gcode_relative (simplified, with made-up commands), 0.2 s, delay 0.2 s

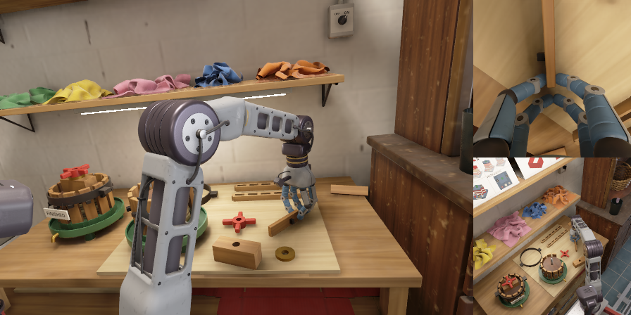R 693 -302 34, 0 -2 -100, 70 72 -1, 8, tips 18 -13 147, 18 11 147, -18 8 146, -18 -5 146. Base. Camera -54 -240 458, 94 14 -31, 11 -99 -11

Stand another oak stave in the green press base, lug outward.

G91 G1 X-8.0 Y7.6 Z24.9 A-1.1 B-0.8 C0.2 S0.0
